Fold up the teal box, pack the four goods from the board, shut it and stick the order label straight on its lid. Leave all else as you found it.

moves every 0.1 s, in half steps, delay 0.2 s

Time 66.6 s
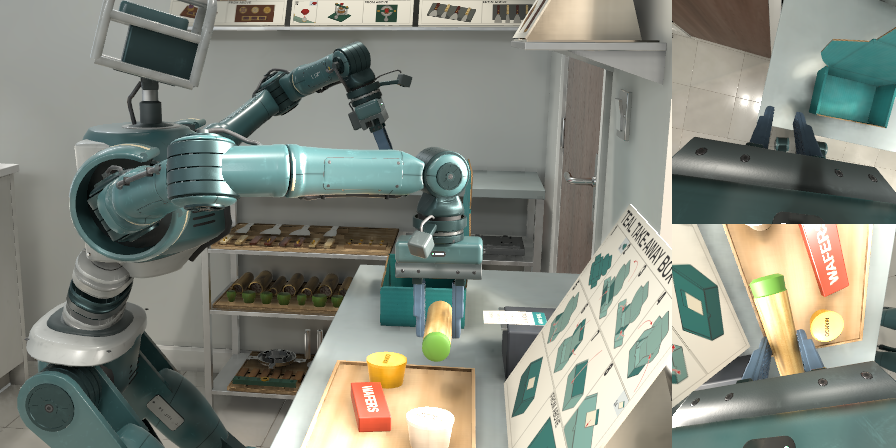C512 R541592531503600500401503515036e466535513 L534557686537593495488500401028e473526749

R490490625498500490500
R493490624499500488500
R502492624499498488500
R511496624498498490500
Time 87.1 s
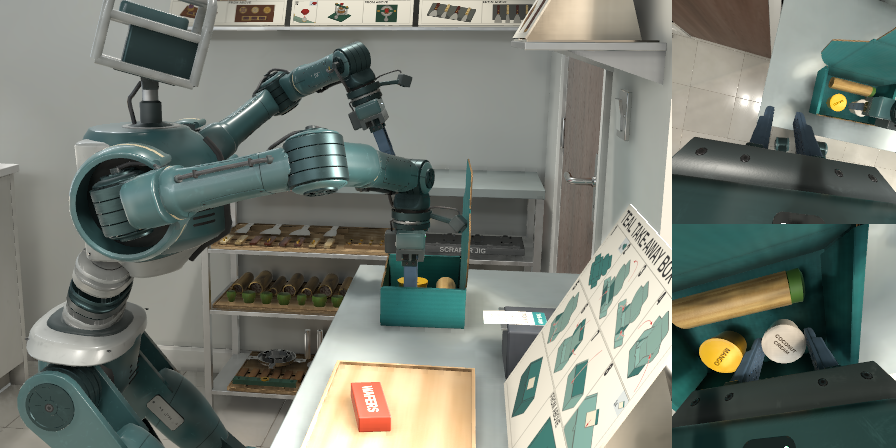C512 R538610618500600500488500401060e499538556 L534557686537593495488500401028e473526749

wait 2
R500462500e493476501
R499424497500504500497e487460498
R498400486500520500500e480450487
R497400462500538500500e472450472
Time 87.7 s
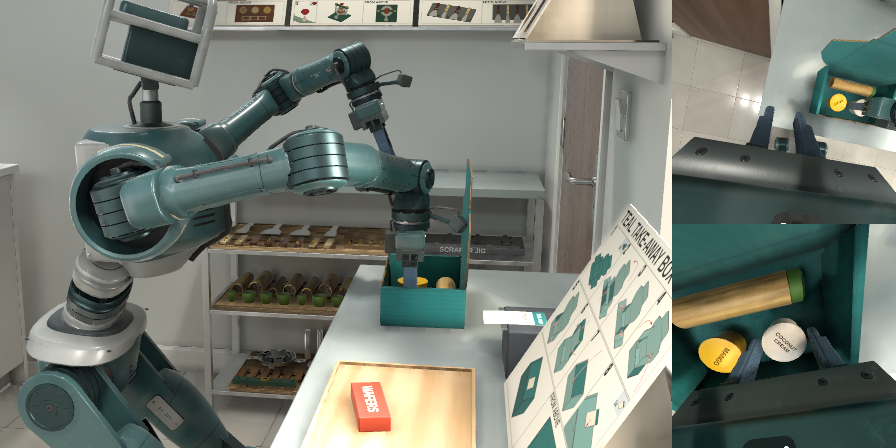C512 R538607618500600500488500401064e498537556 L534558686537593495488500401028e473526749

R492434422500544500500e463466441
R489472385502544501500e455486412
R489492371502544501500e449496407
R487494370500542500500
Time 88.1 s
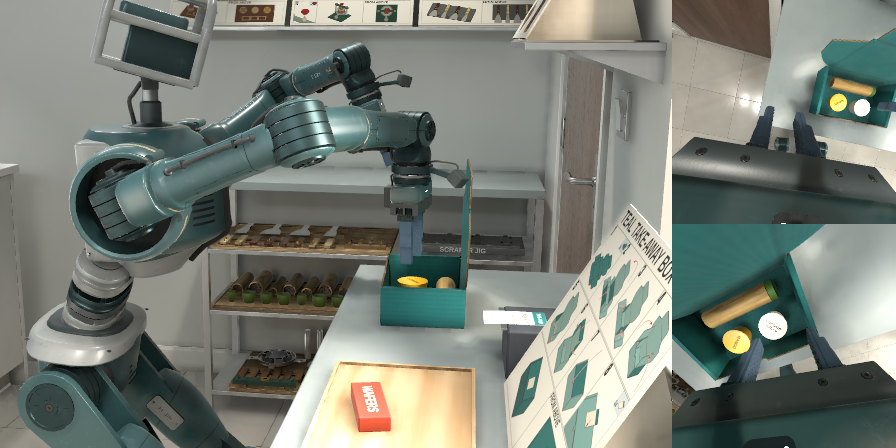C512 R538588612501600500469500405061e492527549 L534558686537593495488500401028e473526749

R486496369499542502500
R483500370499542502500
R478506370500542500500e432516427
R471512375500542500500e430518435
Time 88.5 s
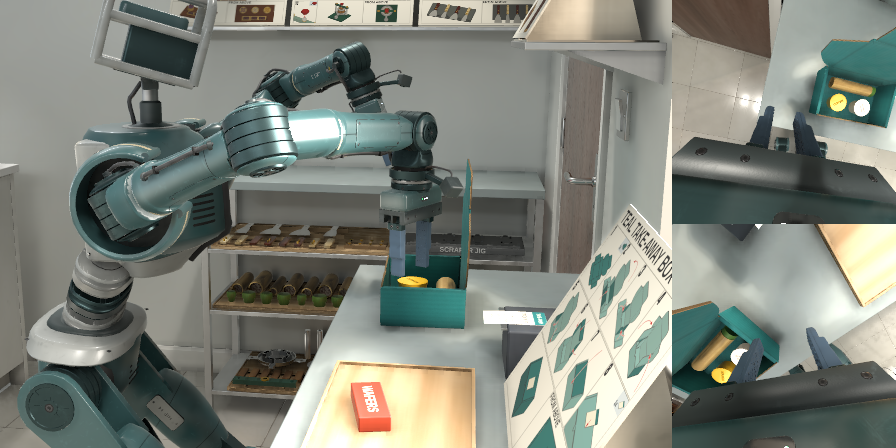C512 R535586580500600500437500423061e480528528 L534557686537593495488500401028e473526749

R467514375497542501500e428526439
R467518375497540501500e429530446
R467518375500540500500e430532453
R466518377500542500500
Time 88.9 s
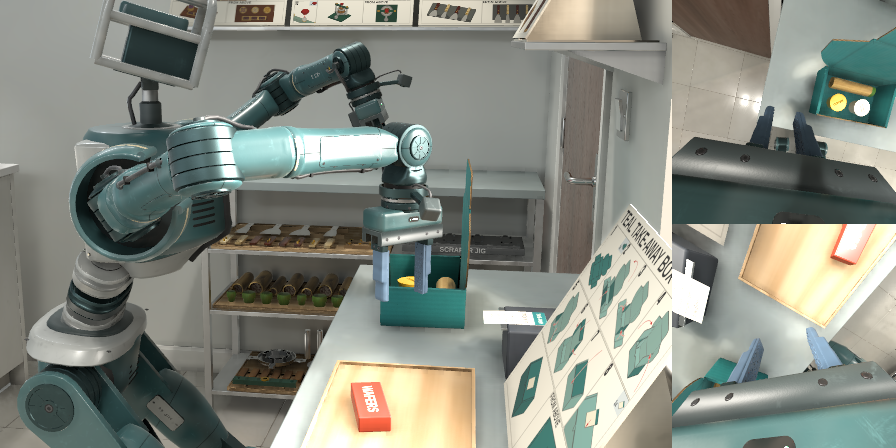C512 R529588552500600500415500447061e464533513 L534557686537593495488500401028e473526749

R469516385500538500500
R471516393499536502500
R477512412499530502500
R481510432498524499500
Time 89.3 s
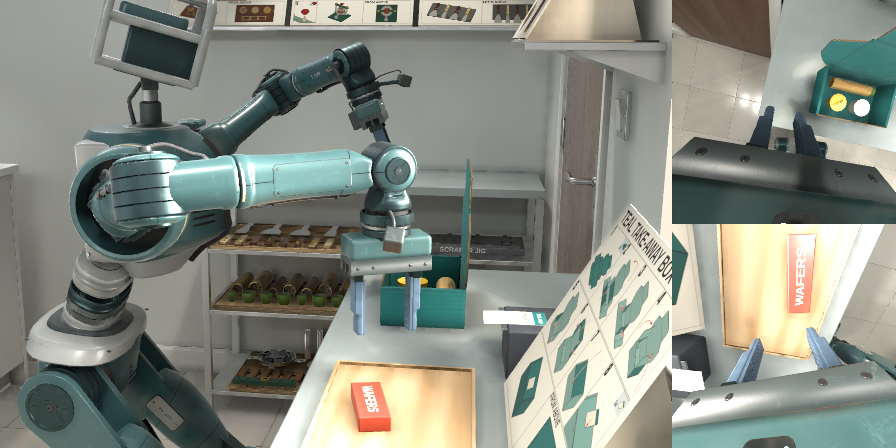C512 R522592525500600501403500476061e449541504 L534557686537593495488500401028e473526749

R490506463498512499500
R497500487
hold
hold
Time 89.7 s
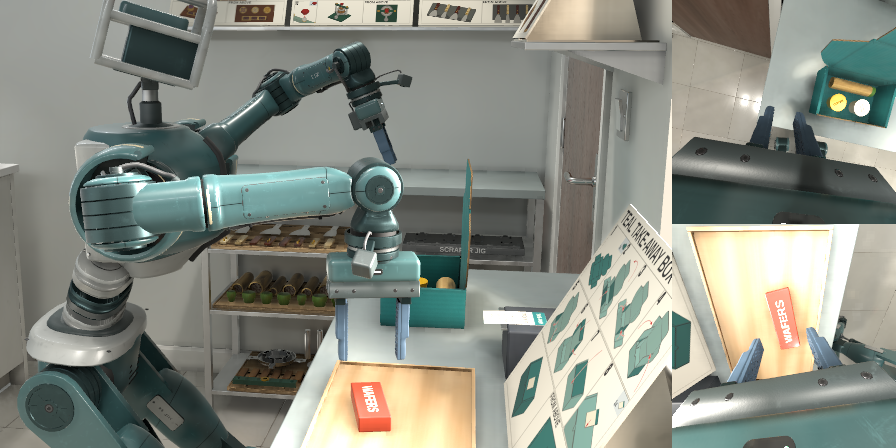C512 R518594510500600500400500493061e443545501 L534557686537593495488500401028e473526749

R498530499500500500497
R496560498
R498568499
R500558500
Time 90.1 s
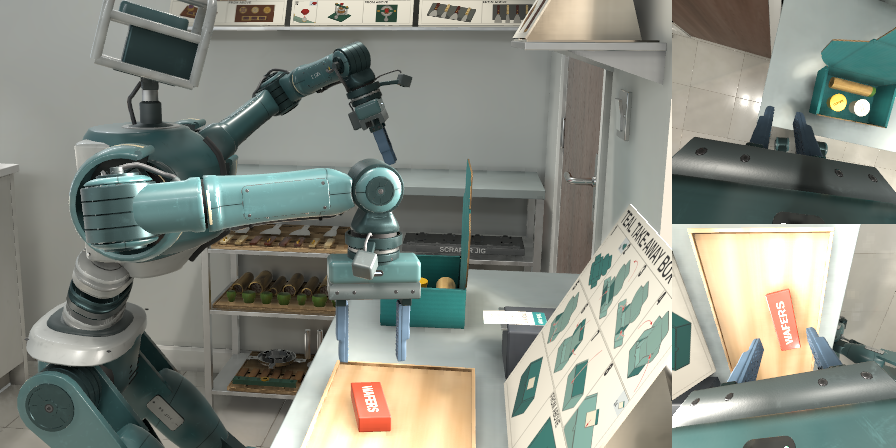C512 R518596509500600500400500493061e443546501 L534557686537593495488500401028e473526749

R500548500
R500536500
R500520500500500500497
hold
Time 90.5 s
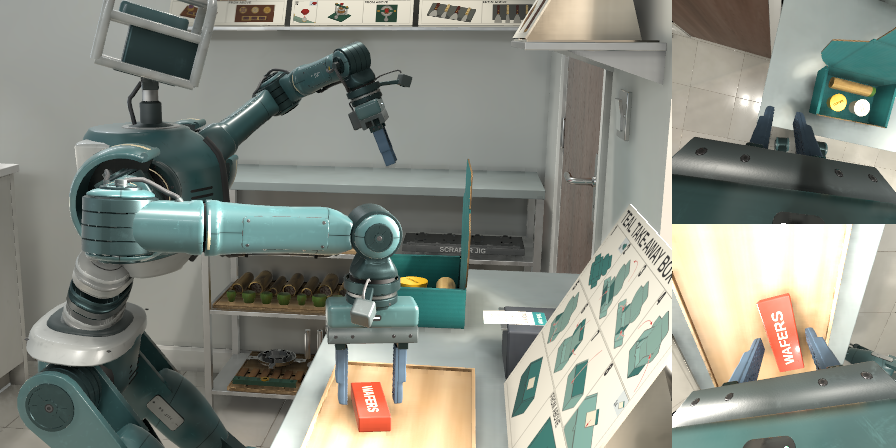C512 R518609509500600500400500493058e443549501 L534557686537593495488500401028e473526749

R500500500500500500497
hold
R500498500500500500497
hold
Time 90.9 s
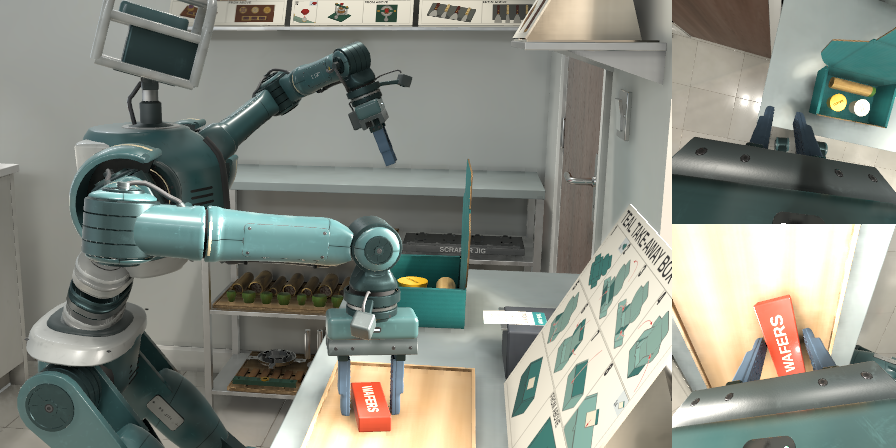C512 R518612509500600500400500493052e443550501 L534557686537593495488500401028e473526749

R500500500500500500497
hold
R500500500500500500497
hold
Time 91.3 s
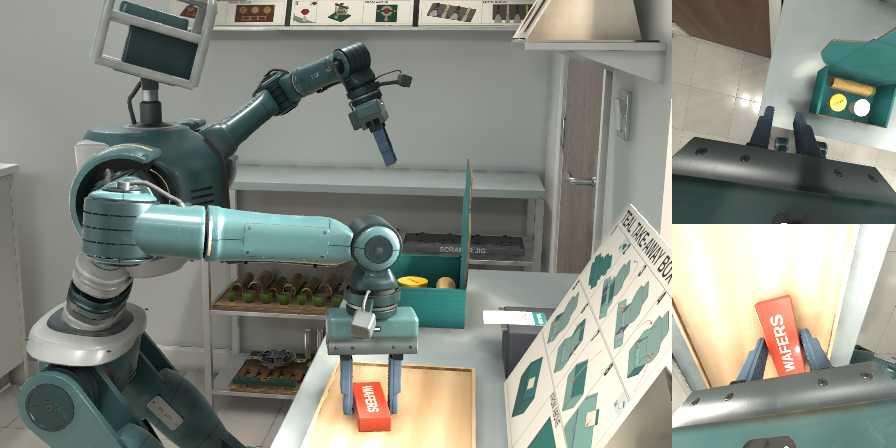C512 R518612509500600500400500493046e443550501 L534557686537593495488500401028e473526749

R500500500500500500497
hold
R500500500500500500497
hold
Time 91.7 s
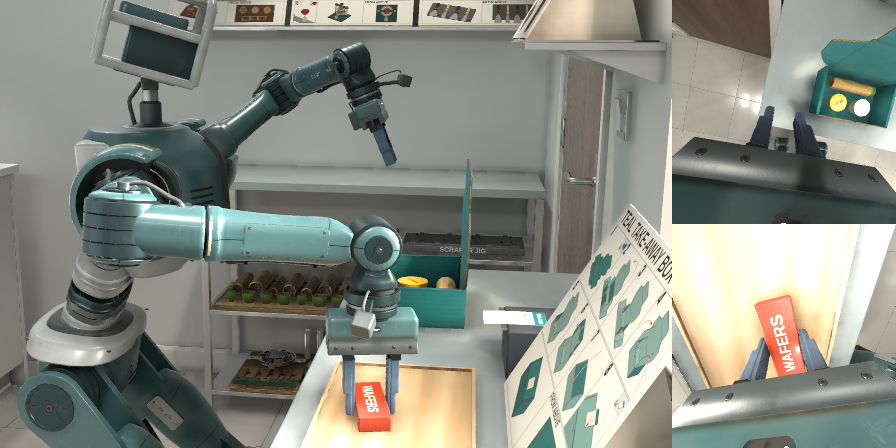C512 R518612509500600500400500493040e443550501 L534557686537593495488500401028e473526749

R500500500500500500497
R500500500500500500497
R500500500500500500497
R500500500500500500497
R500500500500500500497
R500500500500500500497
R500494500
R500468500500500500497
R502438505
R507420530500502500500
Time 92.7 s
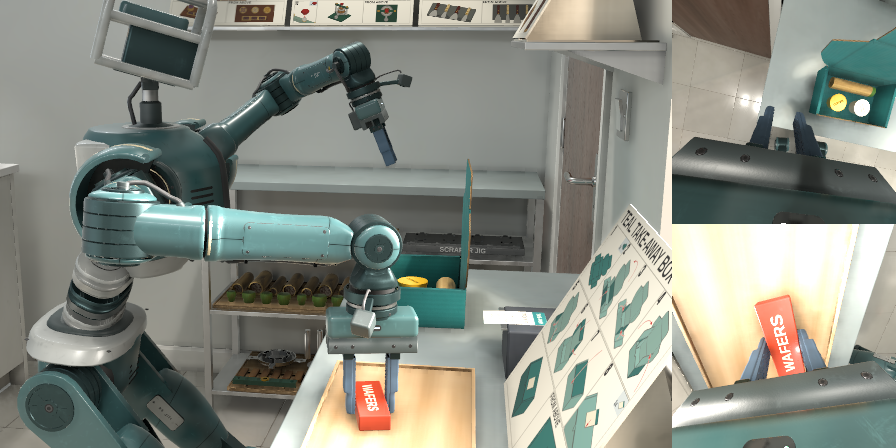C512 R518611509500600500400500493039e443550501 L534557686537593495488500401028e473526749

R515420564500504500500
R524444599500504500500
R528476622500504500500e559462525
R532490631500506500500e566458534
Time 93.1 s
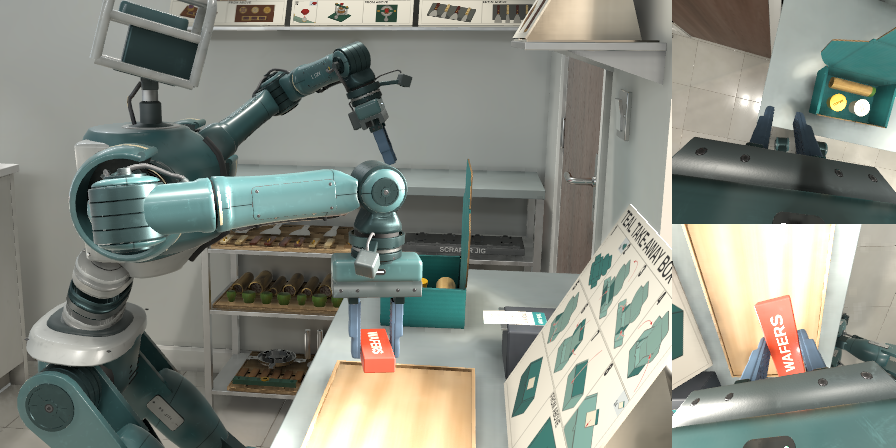C512 R520594519500600500400500495039e445546502 L534557686537593495488500401028e473526749

R533490633500506500500e575458543
R533490633500506500500e577462551
R533492633500506500500e579464560
R530492634501506498500
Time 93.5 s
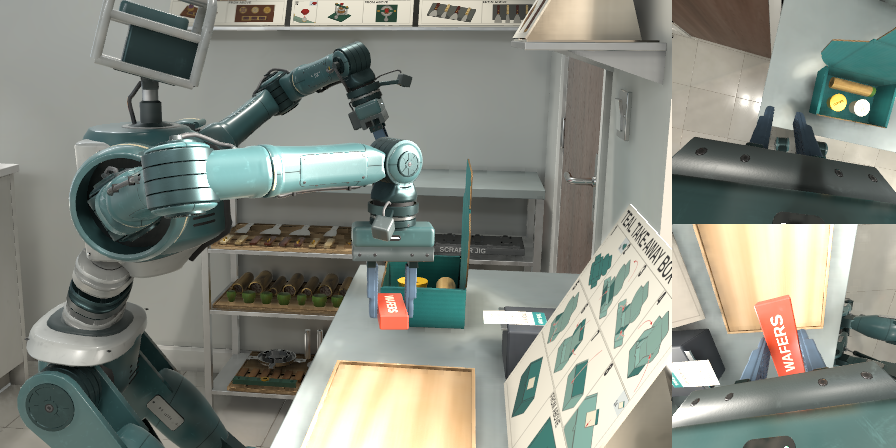C512 R526592545500600500400500499039e460537509 L534557686537593495488500401028e473526749

R529494633501506498500
R529498633501506498500
R528502635502506501500e569482593
R526504634501506498500e563484601
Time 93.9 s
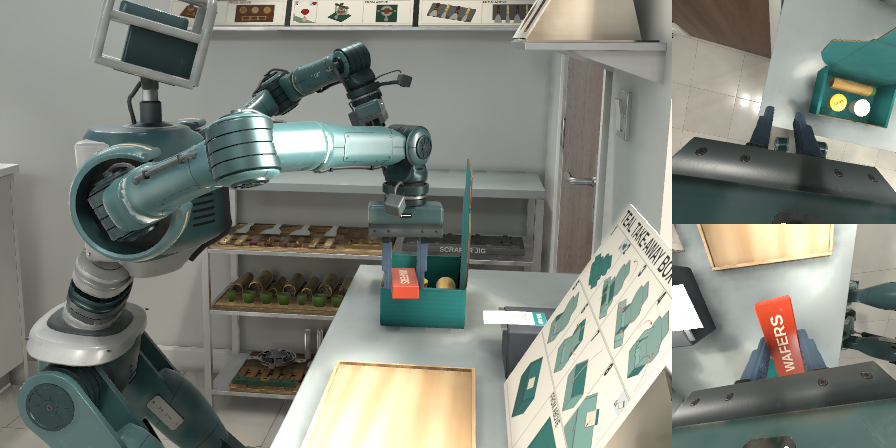C512 R533590578500600499400500504039e477530524 L534557686537593495488500401028e473526749

R524506633501506498500e557494605
R523506626501506498500e549502603
R522504616501506498500e539506600
R519504599e527508588
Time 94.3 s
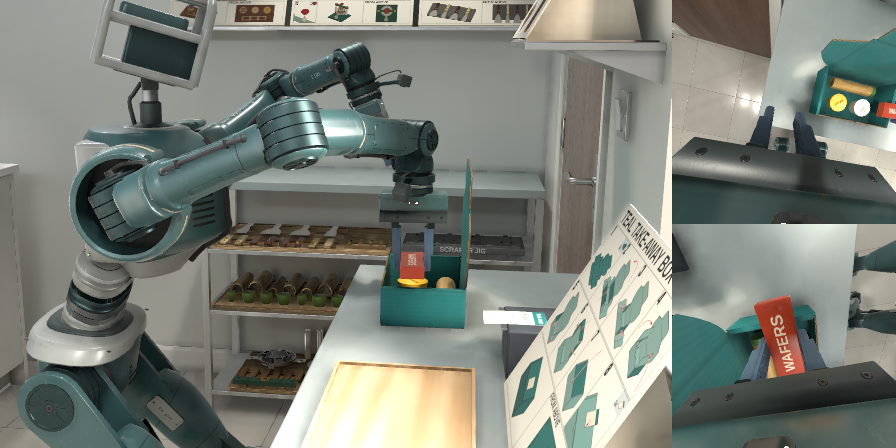C512 R538591608500600500400500509039e491527546 L534557686537593495488500401028e473526749

R515502577500504500500e517508572
R509502540e507504539
R503500513 L500500500
hold
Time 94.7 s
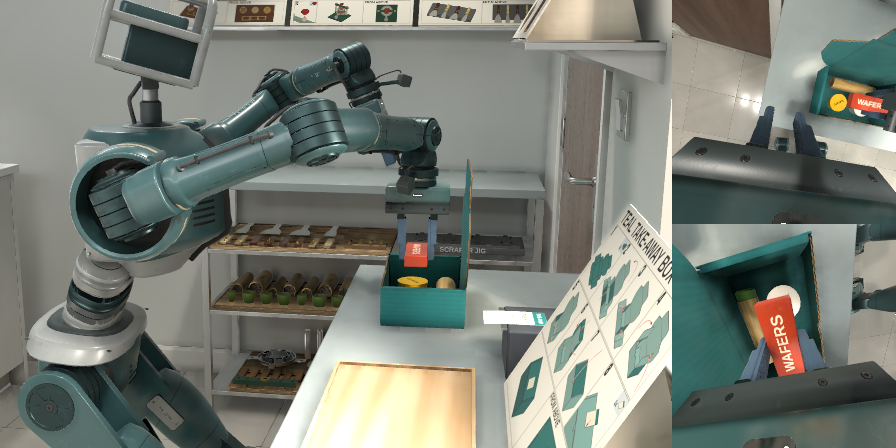C512 R542592628499600499401499512039e498529566 L534557686537593495488500401028e473526749

hold
hold
hold
R501530498
R501560498
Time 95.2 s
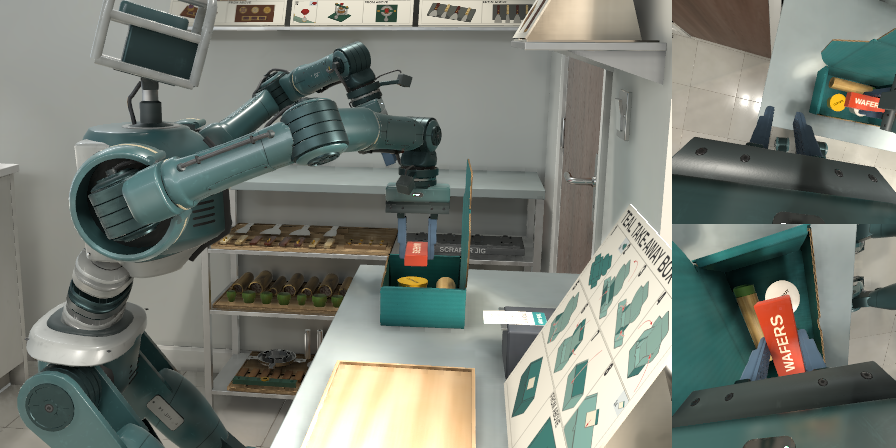C512 R542592629500600500401500512039e498529568 L534557686537593495488500401028e473526749

R501560498
R500542500501500498508
R499520502
R500506500500500500500
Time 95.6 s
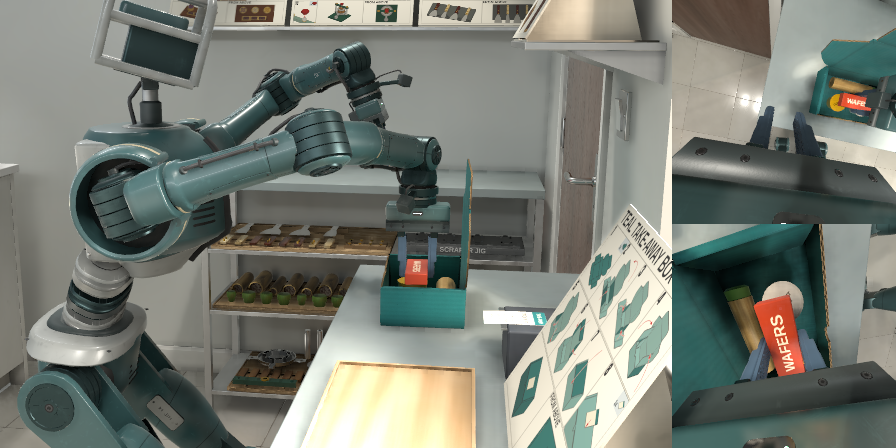C512 R542602628500600499401500512039e500533568 L534557686537593495488500401028e473526749

hold
hold
hold
R501450498504500500500 L517498475493472510505
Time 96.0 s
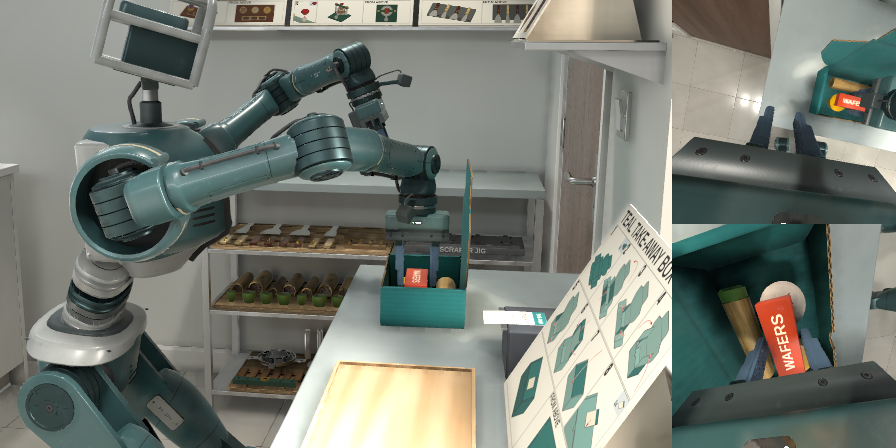C512 R542604629500600500401500512047e500534567 L534557686537593495488500401028e473526749

R499402493507500499487 L536496451484442519500e548460437
R495392466508500497500 L542494440483434520500
R491402444508498497500 L542494445483434520500
R489412429507500499500 L542498448482434522500
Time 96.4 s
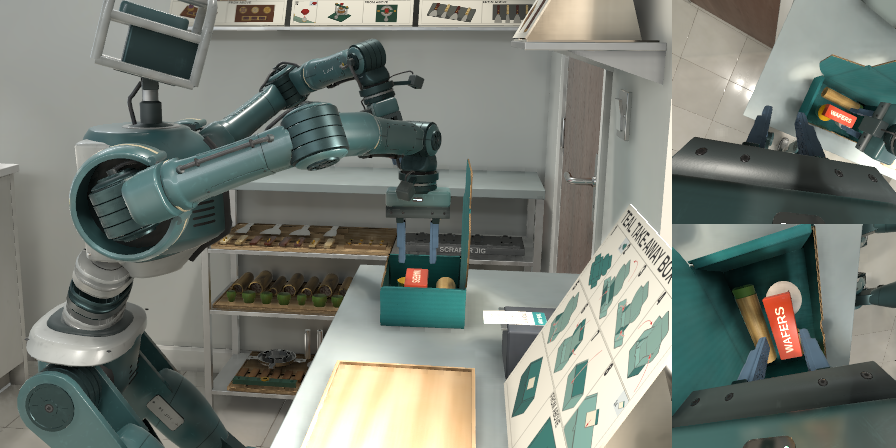C512 R542591627501600503401500512039e498530565 L539557679530595498516493402033e479522742

R491418421507500499500e461468431 L545502451482432522500
R504426417507500499500 L548506455483434520500
R521432419510500498500 L553508457481434520500
R551452434510500498500 L556512461481434520500
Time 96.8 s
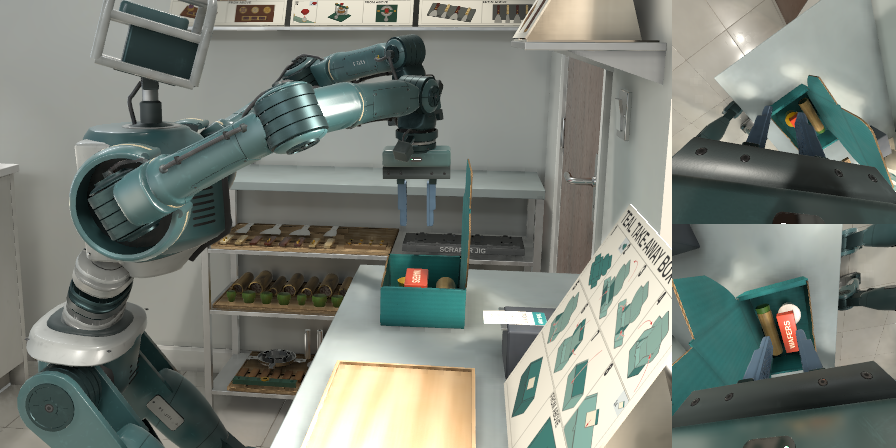C512 R540571611503600509401502512034e491522550 L549557668515599497564488424033e489518726

R576472451507500499500 L558516465483434520500
R576488469504500500500 L557516468484436519500
R563492478503500499500 L552514473485442517500
R535496489 L531506484490466511500
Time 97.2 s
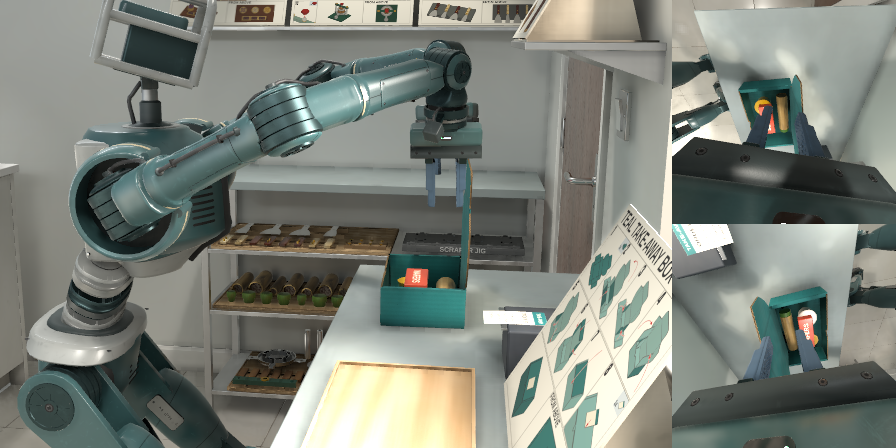C512 R553562597504599516401502512034e489522546 L561559659503599488594493466033e498521711

L510502494496488503500
R500500500
hold
hold
